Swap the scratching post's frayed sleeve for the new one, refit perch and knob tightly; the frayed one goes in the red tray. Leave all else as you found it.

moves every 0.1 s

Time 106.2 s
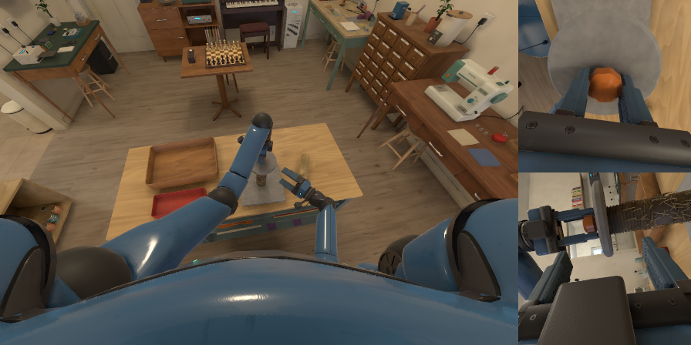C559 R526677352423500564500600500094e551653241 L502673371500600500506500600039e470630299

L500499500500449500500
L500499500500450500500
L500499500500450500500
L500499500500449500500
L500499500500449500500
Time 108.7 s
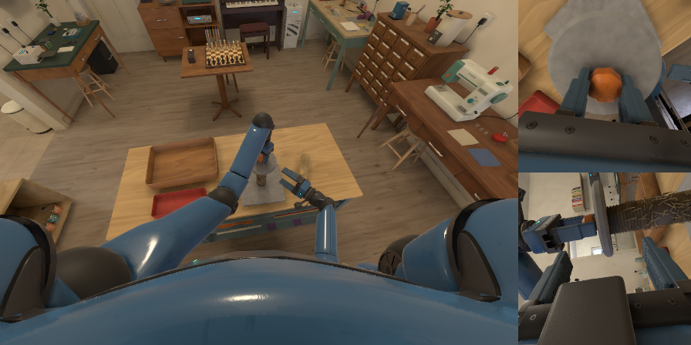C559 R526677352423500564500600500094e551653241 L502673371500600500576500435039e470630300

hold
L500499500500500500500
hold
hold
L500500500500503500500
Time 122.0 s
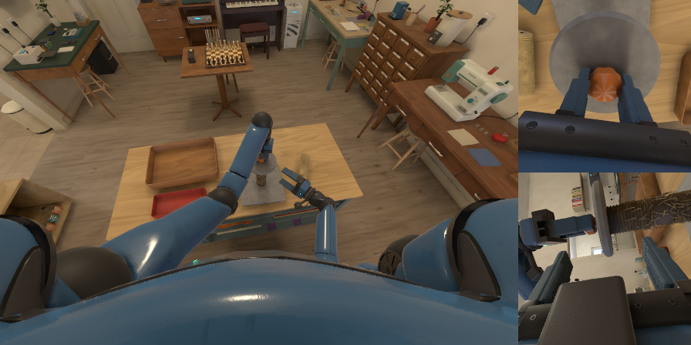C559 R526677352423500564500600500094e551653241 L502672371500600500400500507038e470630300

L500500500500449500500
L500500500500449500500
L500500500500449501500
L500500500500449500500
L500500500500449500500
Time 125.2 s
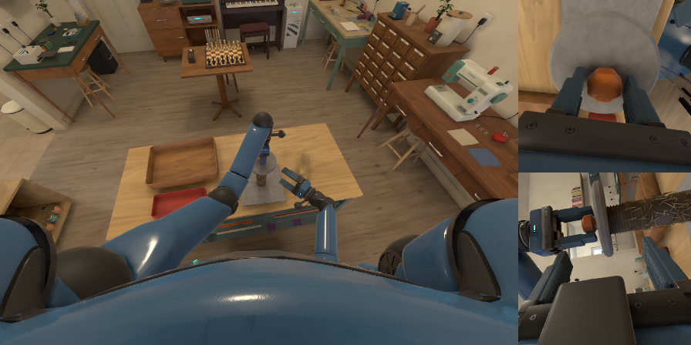C559 R526677352423500564500600500094e551653241 L502672371500600500505500400050e470630300

L500500500500551500500
L500500500500550500500
L500499500500550500500
L500499500500550500500
L500500499500551500500
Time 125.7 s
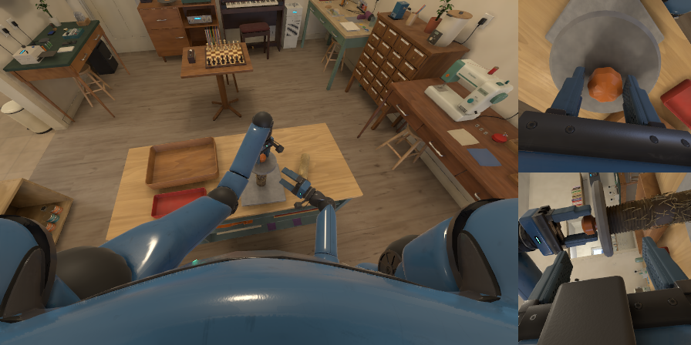C559 R526677352423500564500600500094e551653241 L502672371500600500420500440050e470630300

L500500500500551500500
L500500500500550500500
L500500500500550500500
L500500500500551500500
L500499500500551500500
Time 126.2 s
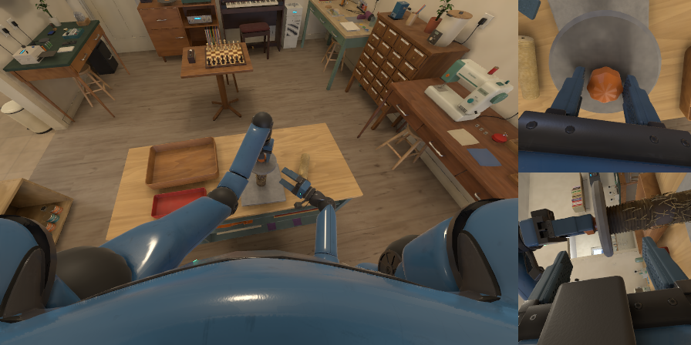C559 R526677352423500564500600500094e551653241 L502672371500600500405500533050e470630300

L500499500500550500500
L500500499500550500500
L500500499500551500500
L500500500500551500500
L500499500500551500500
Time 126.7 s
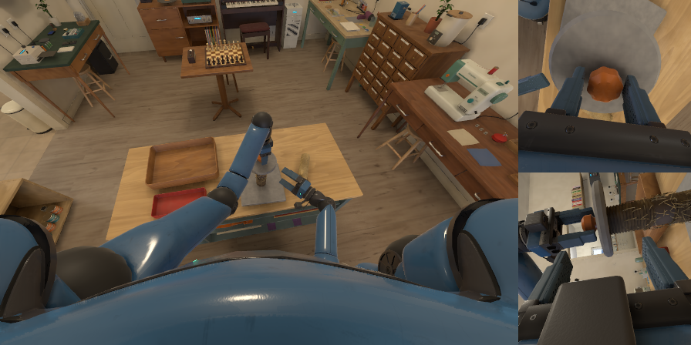C559 R526677352423500564500600500094e551653241 L503672371501600500474500597050e470630300

L500499500500550500500
L500500500500550500500
L499500500500551500500
L500500500500551500500
L500500499501550500500
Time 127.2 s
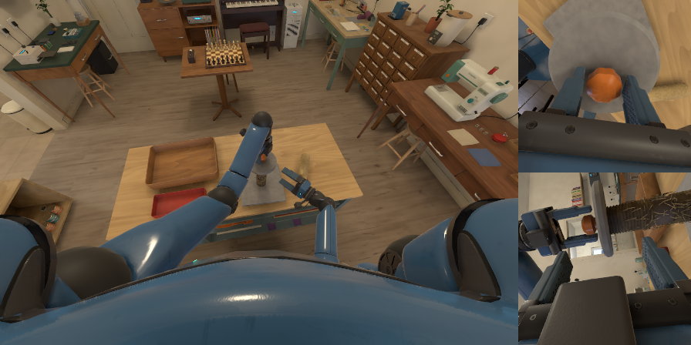C559 R526677352423500564500600500094e551653241 L502672371500600499566500576050e470630300

L500499499501539500500
L500499500500518500500
L500500500500504500500
hold
L500500500500500500460
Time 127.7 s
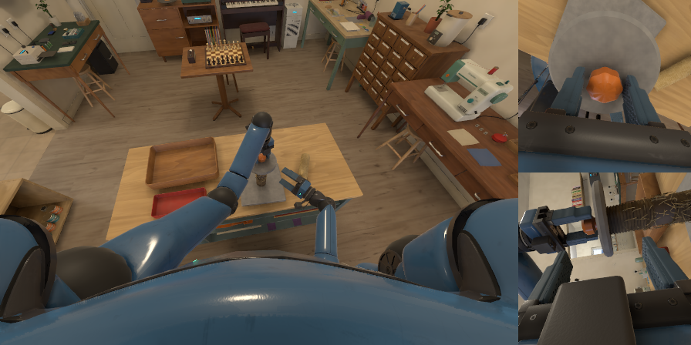C559 R526677352423500564500600500094e551653241 L502672371500600500588500548050e470630300

L500499500500500500460
L500499500500500500460
hold
L500500500500500500460
L500500500500500500490
L500500500500488500490
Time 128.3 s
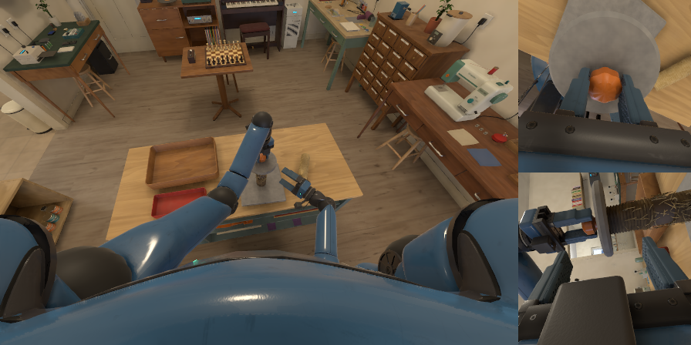C559 R526677352423500564500600500094e551653241 L502672371500600500588500548038e470630300

L500499500500467500490
L500498500500454500500
L500498500500450500500
L500497500500449500500
L500497500500449500500
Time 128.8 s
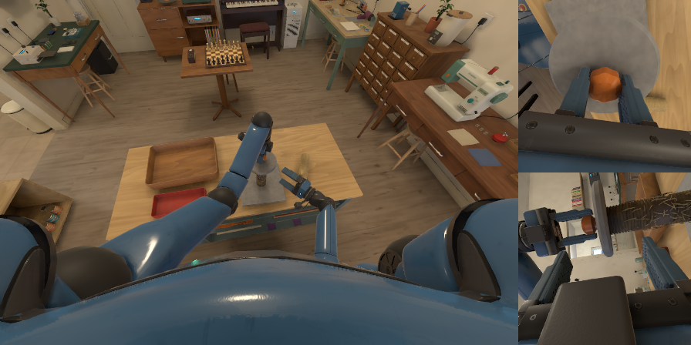C559 R526677352423500564500600500094e551653241 L502672371500600500525500597038e470630299

L500497500500450500500
L500496500500449500500
L500496500500449500500
L500496500500449500500
L500496500500449500500
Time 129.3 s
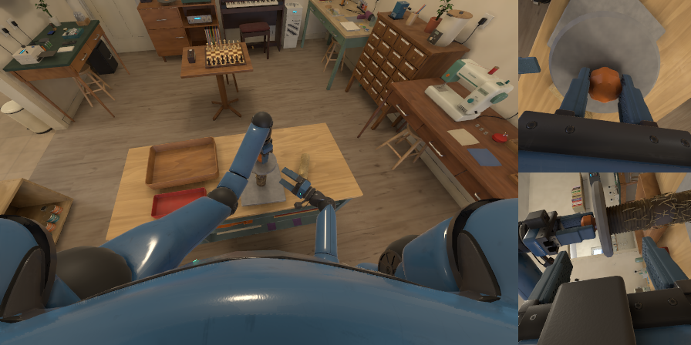C559 R526677351423500564500600500094e551653240 L502672371500600500434500575038e470630299

L500496500500450500500
L500496500500449500500
L500496500500449500500
L500496500500450500500
L500496500500449500500
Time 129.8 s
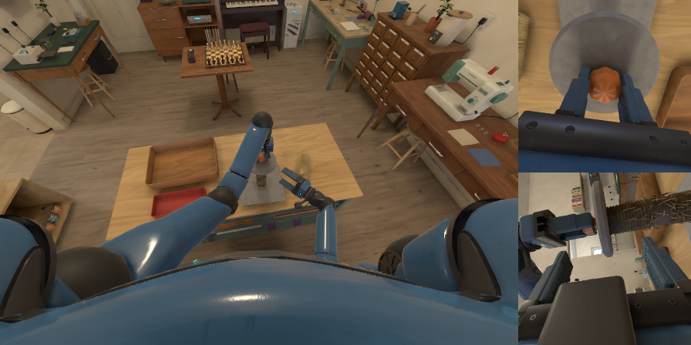C559 R526677351423500564500600500094e551653240 L502672371500600500401500488038e470630299

L500496500500449500500
L500496500500449500500
L500496500500449500500
L500496500500450500500
L500496500500450500500
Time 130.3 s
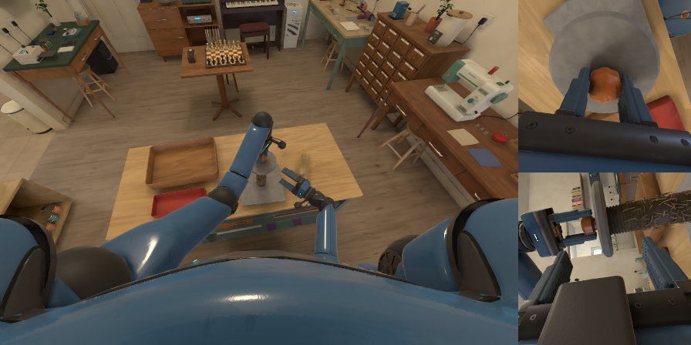C559 R526677351423500564500600500094e551653240 L502672371500600500455500411038e470630299

L500496500500449500500
L500496500500449500500
L500496500500449500500
L500499499500449500500
L500501499500449500500
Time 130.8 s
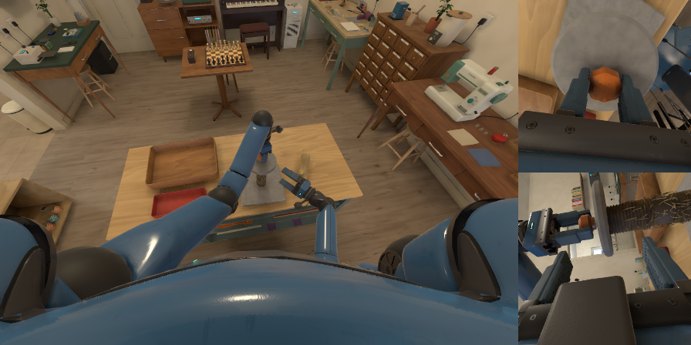C559 R526677352423500564500600500094e551653241 L503671371500600500549500413038e470630300

L500501500500461500500
L499501500500482500500
hold
L500500499
hold
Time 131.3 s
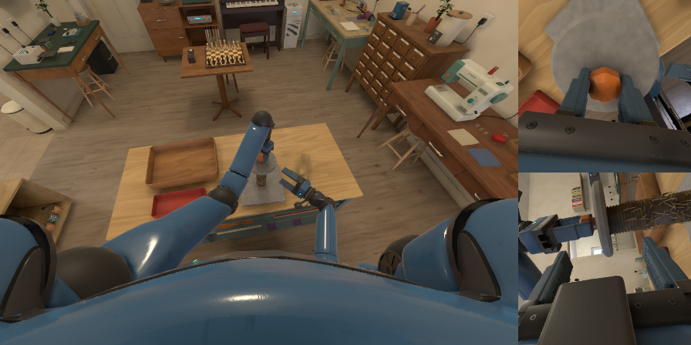C559 R526677352423500564500600500094e551653241 L502671371500600500576500436038e470630300

hold
L500496500
L498493499
L491489496502500499500
L482487492505501498500
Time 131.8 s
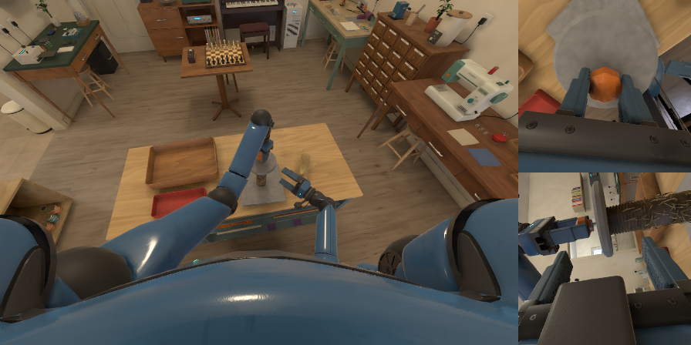C559 R526678351423500564500600500094e550653240 L501668370501600502576500435038e469631299

L474490488508503498500
L468494485510506498500
L468497485512509498500
L470500487513511499500
L472502489513512501500
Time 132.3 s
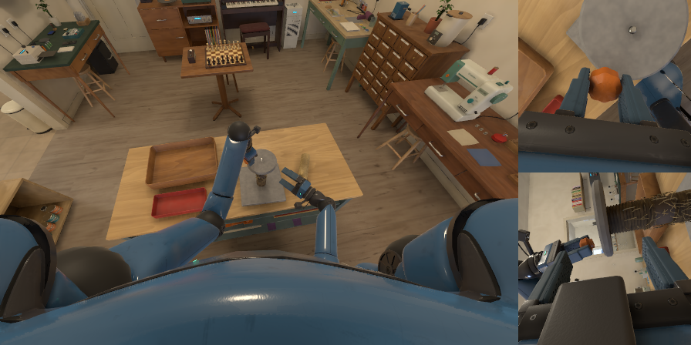C559 R526677352423500564500600500094e551653241 L485665363507597522567512427038e458644283

L473504489512513502500
L474508489512513502500
L476513490512514503500
L480520491510514504500
L483526492509514505500
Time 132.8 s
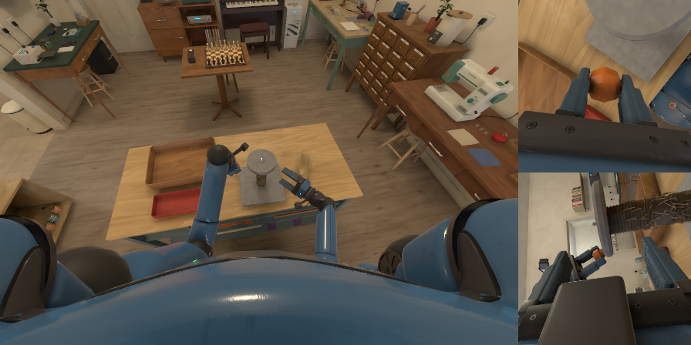C559 R526677352423500564500600500094e551653241 L471671358510591540545532417038e449651263

L486533494507515506500
L489539495504516507500
L491542495501516508500
L493543495498515508500
L493542495496515509500
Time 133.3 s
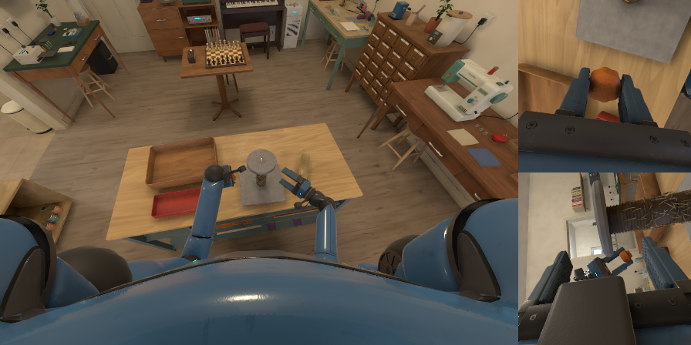C559 R526677352423500564500600500094e551653241 L465693355511590542514540410038e446653252

L492539494494514509500
L493536494491513508500
R500500500500500500460 L494535494490513507500
R497500502500501500460 L494534494489513506500
R493499506500500500460 L494532494488512506500
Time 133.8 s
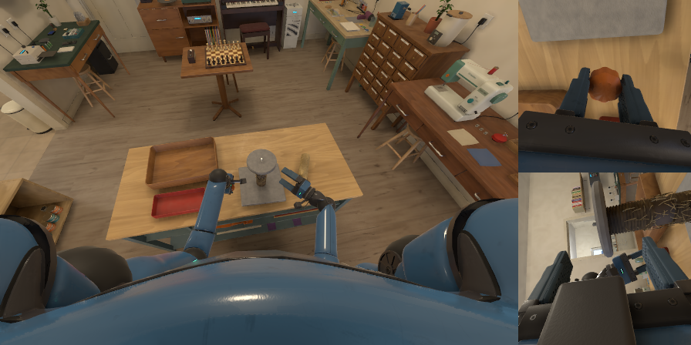C559 R525678352423500564500600500094e551653241 L461714351506597524483525404038e447652258

R487499510 L494530494488512506500
R482500515500500500461 L494529494488512505500
R481500516 L495527495489510504500
R481500515 L496524496491508503500
R484500513 L497520497495504501500
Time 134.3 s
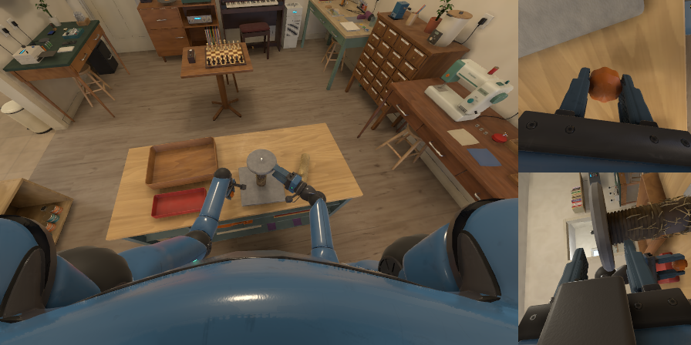C559 R516678359423500564500600500049e553653246 L459730348500600502463502407038e449649271

R486499511 L498517498498502500500
R488499509 L500514499
R490499508 L500512499
R493500506 L500509500
R496500503 L500506500
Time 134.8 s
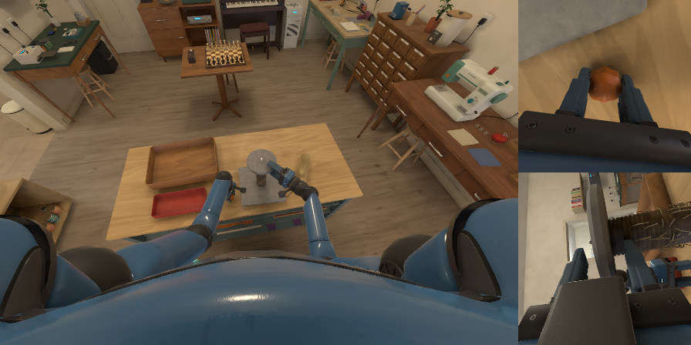C559 R510677365423500564500600500049e553653251 L458738348500600500461500408038e449648275

R498500501
hold
L500500500
R501499500500500500460 L500500500500500500520
R501499500500500500460
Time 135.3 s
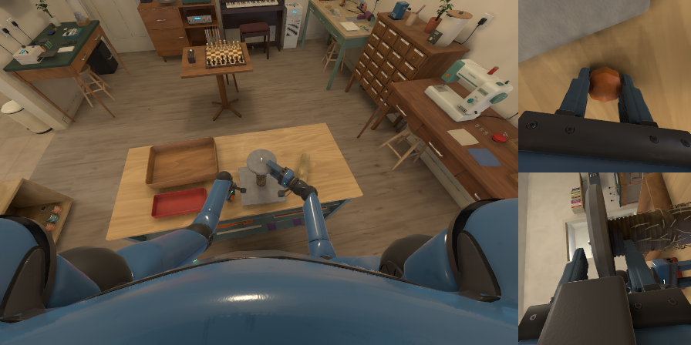C559 R509677365423500564500600500049e553653251 L458739348500600500461500408038e449648276

R500500500500500500460
R500500500500500500460
R500500500500500500472
hold
hold
hold
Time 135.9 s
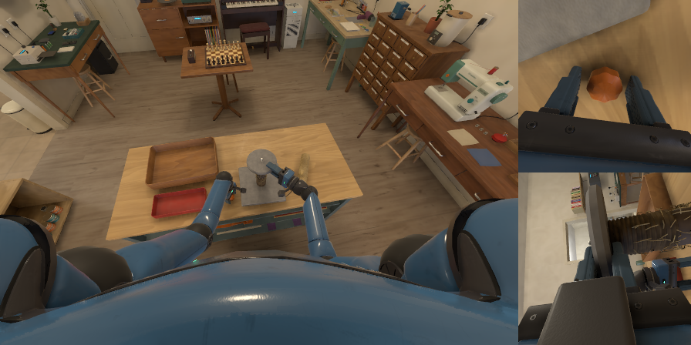C559 R509677365423500564500600500022e553653251 L458739348500600500461500408058e449648276

hold
hold
R500496500 L500493500
R500492500 L501485500500500500536
R500485499 L503477499501502500500
R500480499 L505472499503505499500
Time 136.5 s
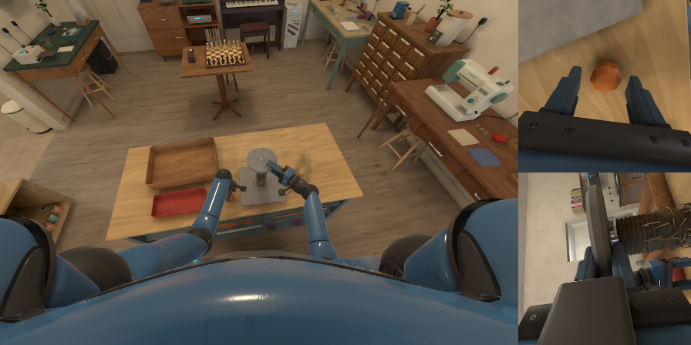C559 R509673365423501564501600499022e553653250 L459731348500600502459502409058e449649272

R502476498 L507474498506511498500
R506475496501499501500 L509479499509515497500
R514474491501496501500 L511482499511518497500
R523475486501494501500 L513484499512520498500
R530475483501493501500 L514485499512520499500
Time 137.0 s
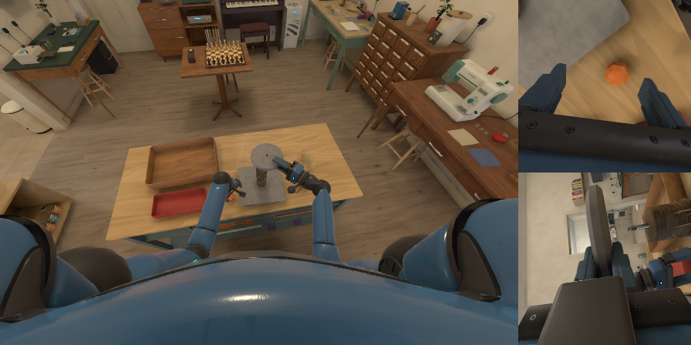C559 R517660360419500559500600500022e553653247 L465720348508598519433520428094e448652259

R535476481500491500500 L513486499512519500500
R537476480500490500500 L513486500513519500500
R537475480501490501500 L514487501514519500500
R536476479501491501500 L514487501514518501500
R536476479500491501500 L514488501514517503500
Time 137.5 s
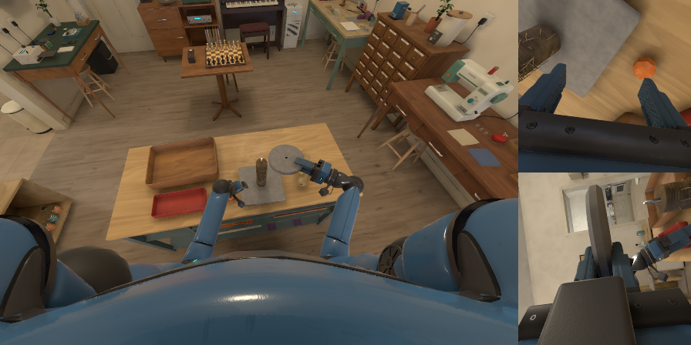C559 R538647349410500544500600500022e554653251 L472713348517590539413532464094e446653248

R535477480500491500500 L516488502514517503500
R531480482501491500500 L516489502515517504500
R523485487501493501500 L516490503515517505500
R514490492500496501500 L517491504515516505500
R506494497 L517492504516516505500
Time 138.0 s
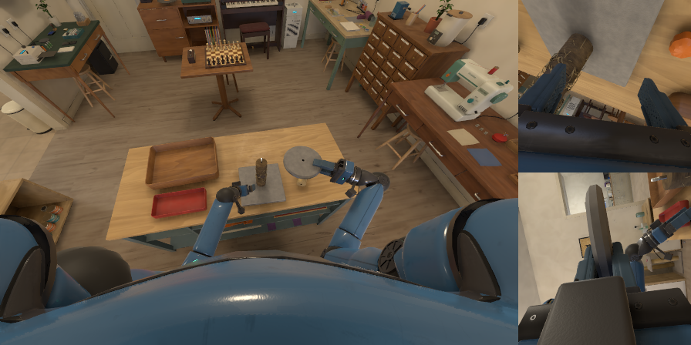C559 R550639342406500533500600500022e560653258 L481707350525579557404528503094e444653241

L517492505516515506500
R500499499 L518493505516514507500
L518493505517514508500
L518494505516513508500
L517494505515511507500
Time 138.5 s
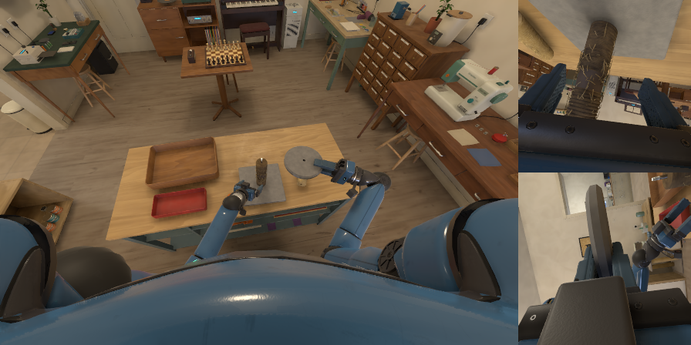C559 R551639341406500533500600500022e560652258 L492704353532563571406508534094e443653238

L513495504512508505500
L508497502507505504500
L503498501503503502500
L501499500501501500500
hold
hold
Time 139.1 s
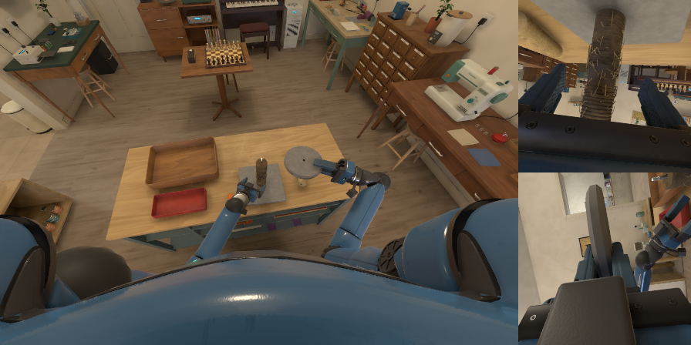C559 R551639341406500533500600500022e560652258 L495703354534557575409500541094e442653238

L501502504500500500488
L504504510
L508505518
L510508523
L511508525
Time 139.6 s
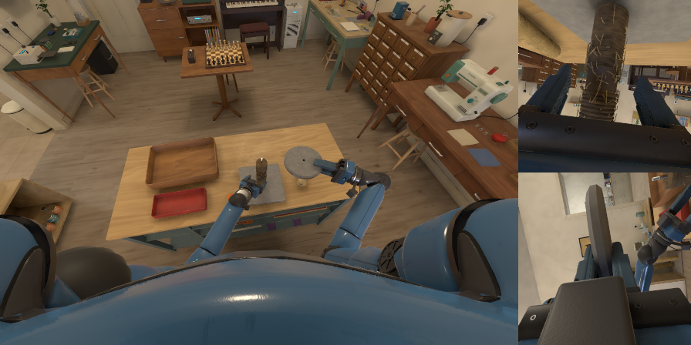C559 R551639342406500533500600500022e560652258 L498705361534557575409500541082e446653246

L511506524
L509504520
L507503515
L504501510
L502500505
